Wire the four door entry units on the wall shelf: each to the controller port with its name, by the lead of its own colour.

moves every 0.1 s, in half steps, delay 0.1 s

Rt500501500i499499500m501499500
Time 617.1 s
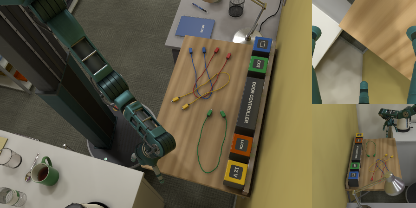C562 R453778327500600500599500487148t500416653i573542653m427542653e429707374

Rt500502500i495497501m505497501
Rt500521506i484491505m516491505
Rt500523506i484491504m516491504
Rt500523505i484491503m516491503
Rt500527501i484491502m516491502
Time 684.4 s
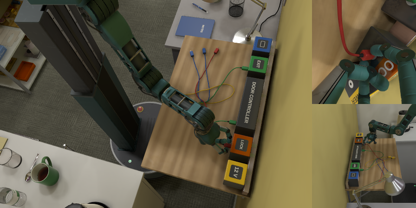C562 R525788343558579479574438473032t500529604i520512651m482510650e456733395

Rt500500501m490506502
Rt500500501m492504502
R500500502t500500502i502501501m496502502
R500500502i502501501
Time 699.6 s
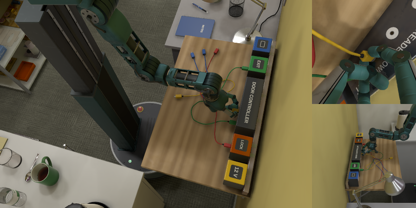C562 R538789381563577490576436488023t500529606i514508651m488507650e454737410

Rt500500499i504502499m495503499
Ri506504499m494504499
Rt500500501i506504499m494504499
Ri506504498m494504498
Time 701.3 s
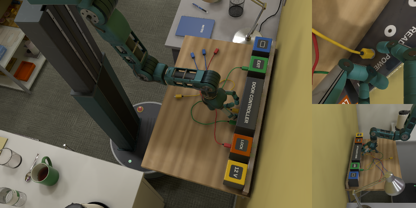C562 R536785382563576483574435481050t500529607i529517652m468519653e452738412

R486480513502538498500m503498500
R485480515502538500500m505497499
R483482516500538500500i500500501
R480486514500538500500m503498499
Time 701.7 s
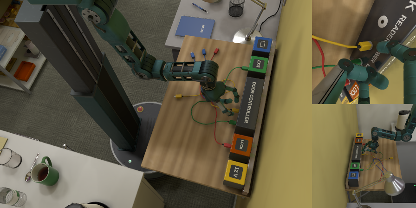C562 R533781384556576467565435462049t500529607i529517652m469518654e450738414

R478488514500538498500
R479486516502538498500
R477488519502538498500
R475490519502538498500
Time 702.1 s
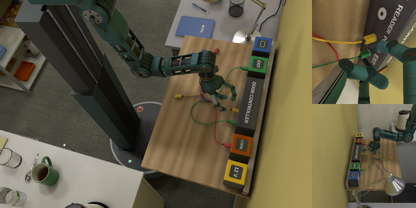C562 R528778387546575452551434445047t500529607i529517653m471517653e448739417

R473492520502538500500
R473492520502538500500
R473494518502538498500
R473496518502538498500
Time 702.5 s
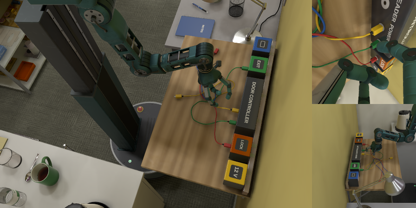C562 R522776391531575442533434432047t500529607i529517653m471516653e447739419

R471496518502538498500
R471496520502538500500
R471496518502538500500
R473496518502538498500
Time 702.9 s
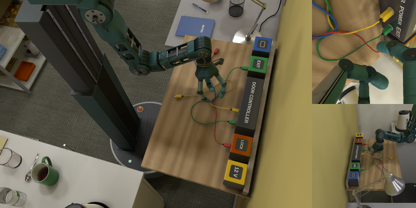C562 R516775395515576436511435425047t500529607i529517653m471516653e446739420

R471498518502538498500
R471500518502538500500
R471500518504538499500
R471500518504538499500
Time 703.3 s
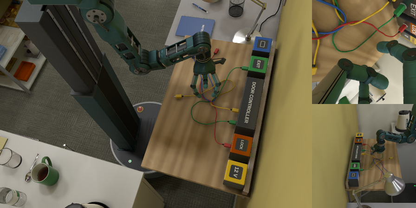C562 R509775399497576436489436424047t500529607i529517653m471516653e446740421

R473500518502538500500
R473500516502538500500
R473500516502538500500
R473500516504538499500
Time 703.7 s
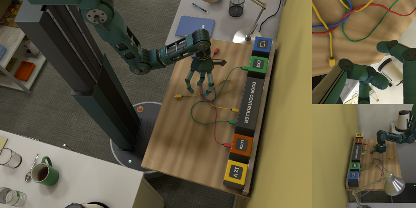C562 R502775402480578440467437429047t500529607i529517653m471516653e445740421

R474502513504538499500
R476502511502538500500
R478502511502538500500
R478502511502538502500
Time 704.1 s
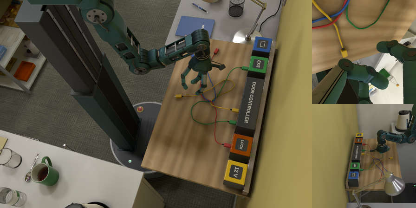C562 R496775406465579450448439440047t500529607i529517653m471516653e445740421

R478504511502538502500
R480504510502538502500
R481504508502538500500
R483504505502538500500
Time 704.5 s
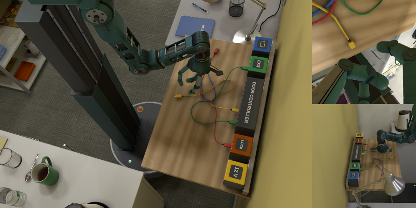C562 R491776408452579463434439456047t500529607i529517653m471516653e445740420

R483504505502538502500
R483506505502538502500
R483506505503536504500
R483508505503530504500
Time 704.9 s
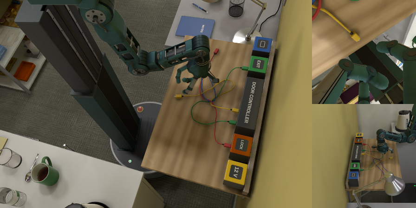C562 R488777410444580478425440473047t500529607i529517653m471516653e444740420

R489504504500516502500
R496502501500506500500
R500500500
hold
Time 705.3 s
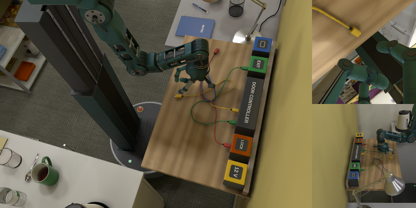C562 R485778411440579487423439483047t500529607i529517653m471516653e443740419

R500502500
R497512496500504500500
R495524493500510500500
R492540491500514500500
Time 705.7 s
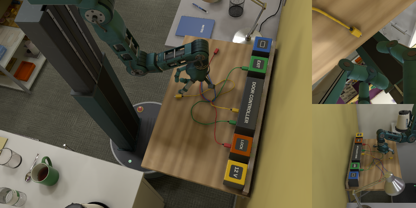C562 R485779410440579488422439485047t500529607i529517653m471516653e442740419

R492554489500514500500
R492562489500512500500
R492560491500508500500
R495548495
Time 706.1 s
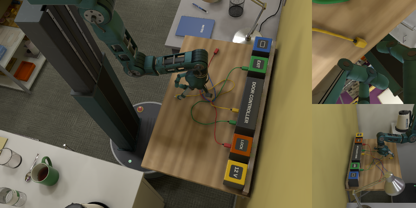C562 R483789409439579494422438492047t500529607i529517653m471516653e440740419

R500534498
R500518500
hold
hold
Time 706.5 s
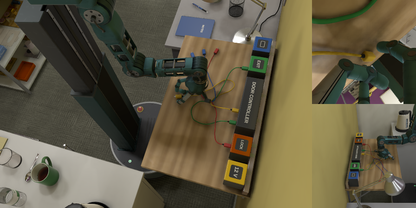C562 R483797408438579495422438493047t500529607i529517653m471516653e439741419

hold
Ri491495500m508495500
Ri492496501m508496501
Ri490494498m510494498
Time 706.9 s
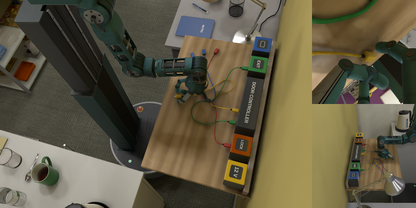C562 R483797408439579495421438493039t500529607i524514653m477513653e439741419

Ri488493497m512493497
Ri488493496m512493496
Ri489494497m511494497
Ri489494495m511493495
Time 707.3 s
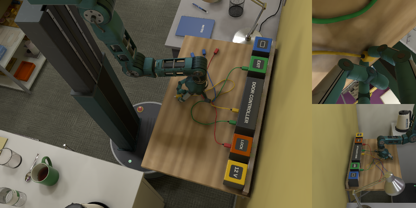C562 R483797408439579495421438493024t500529607i514508651m486508651e439741419

Ri488493495m512493494
hold
Ri489494494
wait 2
R502482498498500498500
R501464496498496498500
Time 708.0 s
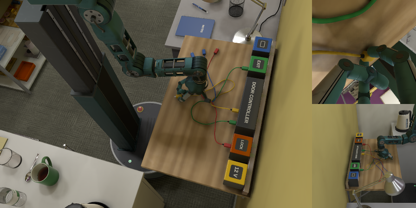C562 R483797408439579495421438493023t500529607i513508651m487508651e439741419

R502452491498484498500
R504448487496470499500
R505454483496464499500
R504462481498462498500
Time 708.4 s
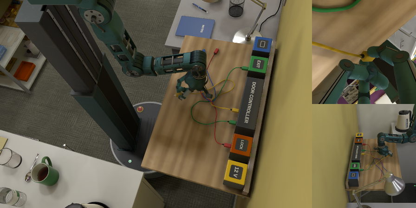C562 R484787405442580483422440483023t500529607i513508651m487508651e439741419

R506468476498462500500
R507472472496462501500
R507474466496462501500
R509476462496460501500
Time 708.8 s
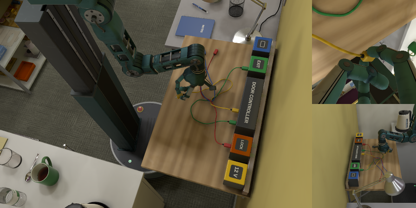C562 R485781400448580468428440465023t500529607i513508651m487508651e439741419

R508480460496462501500
R508482456496462501500
R509486453494462501500
R511488451494462499500
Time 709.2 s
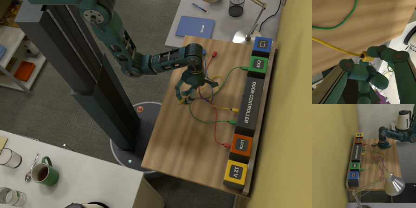C562 R487775390462578451443438446023t500529607i513508651m487508651e438741419

R510492449496460501500
R510492447496460501500
R511494445496462501500
R511494443496462503500
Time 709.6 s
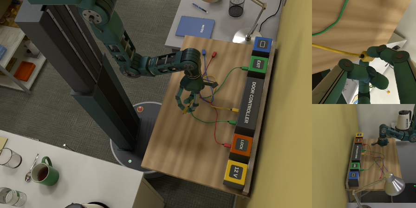C562 R490774378477576440461436434023t500529607i513508651m487508651e436741418

R511496443495460503500
R511498443495460503500
R511498443496462503500
R513498442498462502500
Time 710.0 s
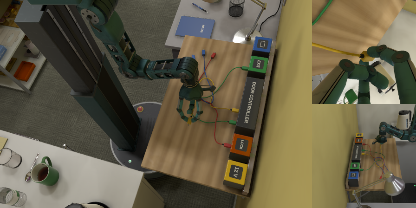C562 R493773366494574433482434427023t500529607i513508651m487508651e437741417

R513500440496462503500
R513500440496460503500
R513500442498460502500
R513500442499460504500
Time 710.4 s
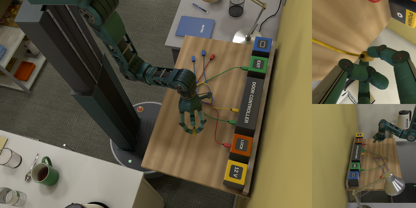C562 R496773353512573433505432427023t500529607i513508651m487508651e439740413

R515502444499462504500
R515502444499462504500
R516502446499462504500
R516504446499460504500
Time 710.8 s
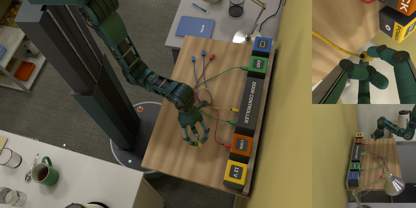C562 R500773341529574439527433431023t500529607i513508651m487508651e443739406

R518504449499460504500
R519504451499462504500
R521506453500462502500
R522510457500460502500
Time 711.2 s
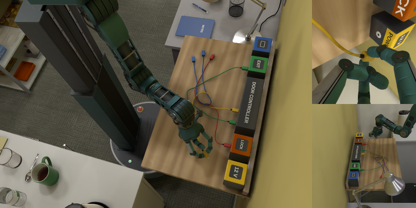C562 R504775330543575449548433443023t500529607i513508651m487508651e447736397

R521512461501462504500
R521516463501462504500
R520518467500462502500
R517522474500462502500
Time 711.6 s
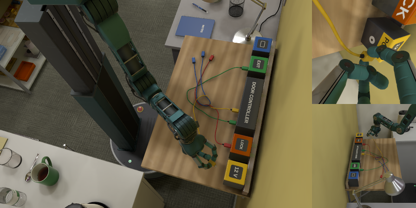C562 R509778322554576464564435458023t500529607i513508651m487508651e452732388

R514528479501462504500
R511532484501462504500
R508536488500470502500
R505536493500480502500
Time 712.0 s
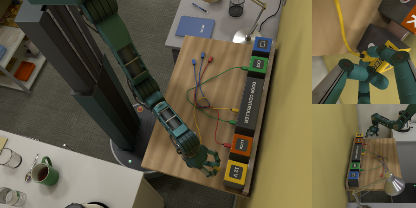C562 R512784319560577481574437477023t500529607i513508651m487508651e455727380

R502524498
R502506500500498502500
R500500502
hold
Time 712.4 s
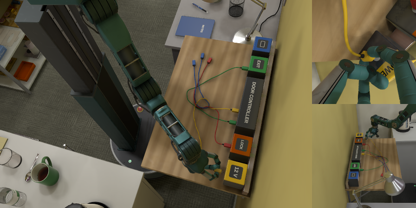C562 R513788318561578485576438481023t500529607i513508651m487508651e456726379

hold
hold
R504500497500496502500
R507500495500494502500
R509500494500496502500
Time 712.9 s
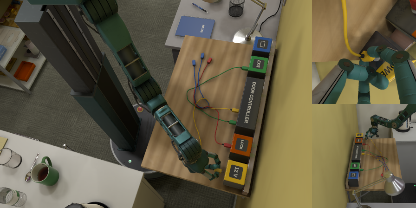C562 R513788318560579486577438482023t500529607i513508651m487508651e456725378

R509500496
R512500498
R516500497
R519498494
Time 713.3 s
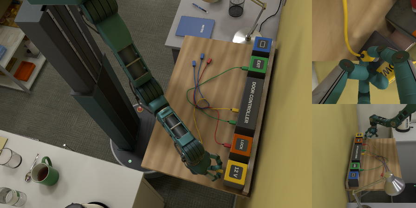C562 R515789317559579487578439483023t500529607i513508651m487507651e458723376

R519498494
R521500494
R521500494
R517500495
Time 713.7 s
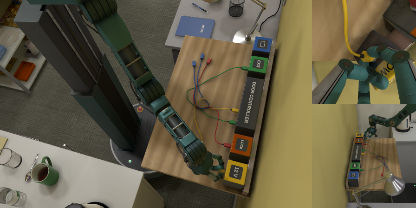C562 R516789317559580487578439483023t500529607i513508651m488507651e460722375

hold
Rt500500498
hold
R513500495
R509500496
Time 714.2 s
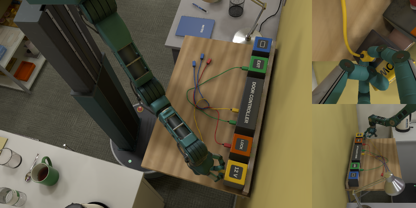C562 R516789317559580487578439483023t500529605i514508651m488507651e460721375

R504500499
R500498500
R498500500
R498500500
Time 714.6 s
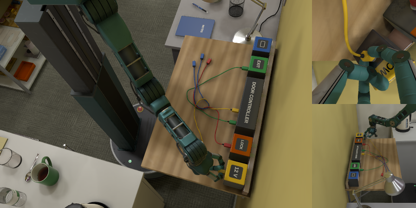C562 R516788317560579487577439483023t500529605i514508651m488507651e459723376

hold
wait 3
R498500500
hold
hold
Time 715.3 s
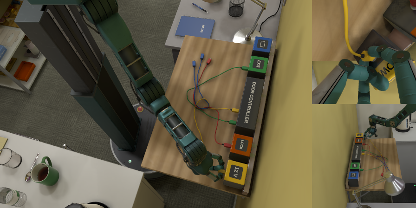C562 R516788317560579487577439483023t500529605i514508651m487507651e459723376

Rt500500502i506504499m494504499
hold
Ri506504499m494504499
Ri508504499m493504499
R501500504t500500498i510506501m490506501
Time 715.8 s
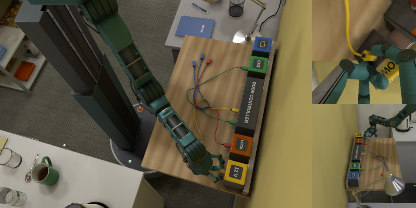C562 R516788317560579487577439483034t500529607i521512650m481511650e459723376

Ri508504502m490506502
Rm494504502
Rm497501502
hold
Rt500500501
Rt500500502m498501502
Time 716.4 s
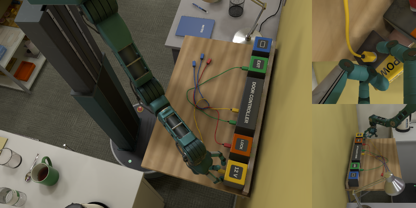C562 R516788317560579487577439483046t500529605i529517652m472516652e459723376

hold
R500498500m497502502
R496484503500498498500m497502500
R491470508500496498500m497502499
R484462524500490498500m498501498
R478462543500482498500m501500499
